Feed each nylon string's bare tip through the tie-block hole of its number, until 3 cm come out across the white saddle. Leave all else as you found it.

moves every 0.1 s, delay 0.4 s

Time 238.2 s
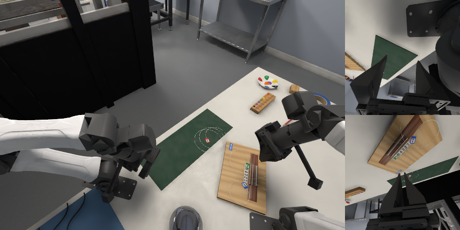C550 R573632315469592523419487443010 L474642307529591529419508558075

R482504518494517497500
R482506517493517496500
R483507515493518496500
R484509513492518496500
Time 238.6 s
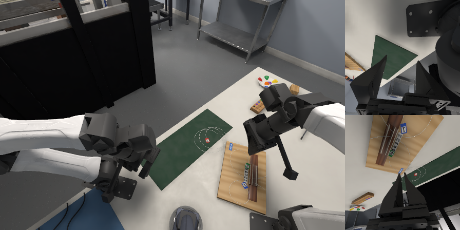C550 R566634321479595521407487466010 L474642307529591529419508558075

R485510514492518496503
R486512514493518496500
R487514513493517496500
R489517511493517497500
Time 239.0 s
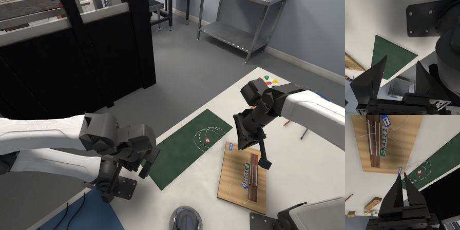C550 R559636327488598516401489491010 L474642307529591529419508558075

R489520512494518497503
R492523509494516497495
R494526506495513497500
R496525503496509498500
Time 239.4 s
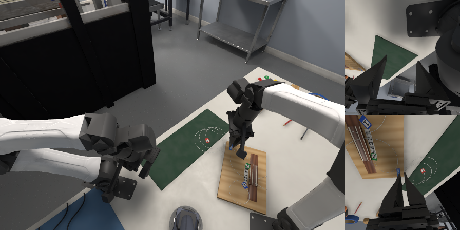C550 R554641332495600508401494515012 L474642307529591529419508558075

R498523502
R499518499
R500511498
hold
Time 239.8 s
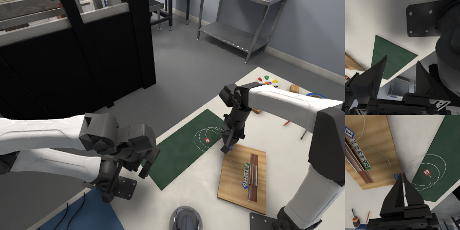C550 R552650334499600501406499535006 L474642307529591529419508558075

hold
R499507498499499500500
R498510498
R498512498499499500500
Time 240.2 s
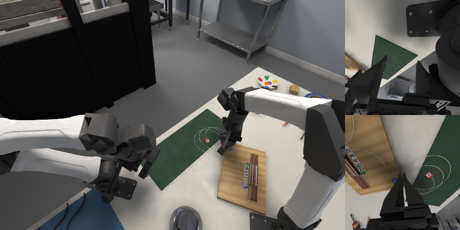C550 R551654335499600500407499537006 L474642307529591529419508558075

R498512498
R499511498499499500500
R500510498
R499509498
R499508497
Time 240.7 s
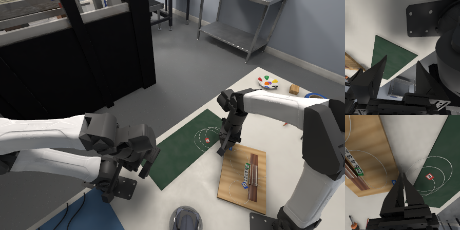C550 R551657335499600500407499537006 L474642307529591529419508558075

hold
hold
hold
R500503501499499501500
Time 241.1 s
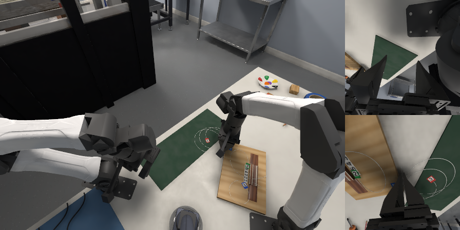C550 R551659335499600500407499536006 L474642307529591529419508558075

R500503504499500501500
R500503505
R502501506499500500500
R503500508
R503501509
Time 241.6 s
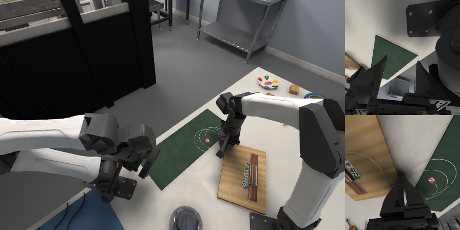C550 R551660335499600500407499536006 L474642307529591529419508558075

R503501508
R503501506
R502501504
hold
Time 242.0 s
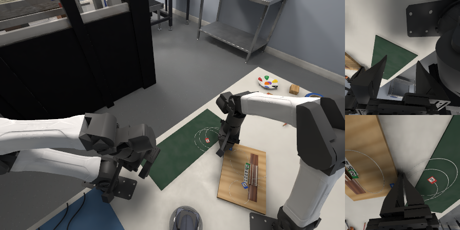C550 R551660336499600499407500536006 L474642307529591529419508558075

hold
R500502501
R500503501
R501503501
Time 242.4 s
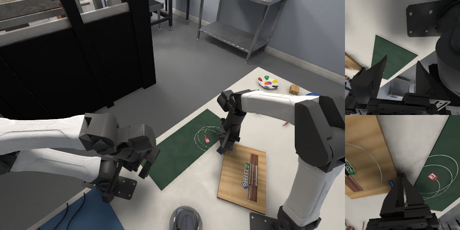C550 R552660338499600499407499536006 L474642307529591529419508558075

R501503501499500500497
hold
hold
hold
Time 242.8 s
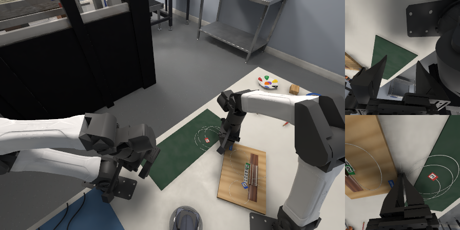C550 R552660338499600499407499536006 L474642307529591529419508558075

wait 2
R499496500500500500500
R497490499
R497485497501497501500
R495482496502493501500
R494481494502487501500
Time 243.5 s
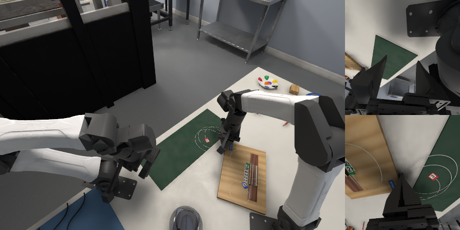C550 R552660338499600499407499536000 L474642307529591529419508558075

R494484492502484501500
R495488488501482501500
R496491484500482500500
R497494482500481500500
